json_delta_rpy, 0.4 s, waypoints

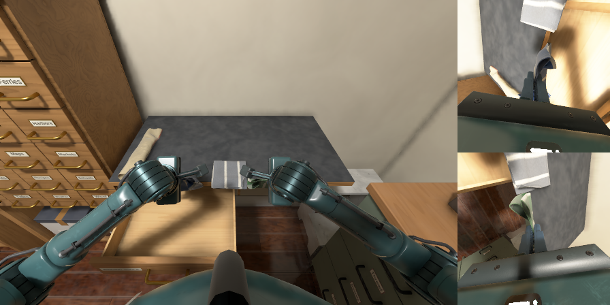R 464 -125 952, 64 -2 -77, 77 -2 64, 5. L 464 147 957, 65 3 -76, -76 -3 -65, 4. Base. Head 0 42. Camera 113 0 1379, 74 0 -67, 0 -100 0

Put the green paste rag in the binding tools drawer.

{"right": {"position": {"x": -37.8, "y": 77.9, "z": 3.2}, "rotation": {"roll": 0.4, "pitch": 9.5, "yaw": 1.5}}, "left": {"position": {"x": -37.0, "y": 59.5, "z": 1.6}, "rotation": {"roll": -0.6, "pitch": 9.6, "yaw": -2.0}}, "base": {"forward": 0.1, "left": 0.0, "turn_left": 0.0}}
